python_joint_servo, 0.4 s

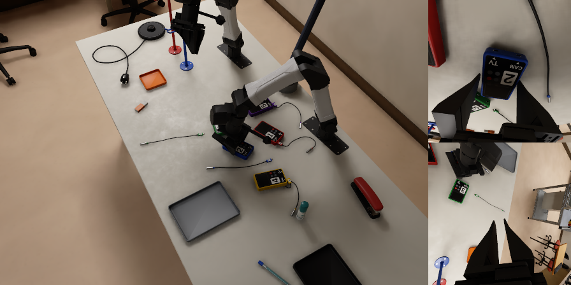R joints 24 15 44 84 83 94, 411 -74 346, 49 35 -80, 77 26 58, 18. L joints 26 21 102 49 82 -42, 383 151 19, 7 -19 -98, 93 38 -1, 75. Camera 931 793 1178, -33 -49 -80, -82 58 -1
right.servo_j([0.417, 0.264, 0.772, 1.473, 1.450, 1.649])
right.gripper.move(0.018)
left.servo_j([0.445, 0.366, 1.783, 0.848, 1.427, -0.726])
left.gripper.move(0.075)

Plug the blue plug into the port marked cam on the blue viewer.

right.servo_j([0.417, 0.266, 0.771, 1.473, 1.448, 1.642])
left.servo_j([0.445, 0.366, 1.771, 0.861, 1.427, -0.726])
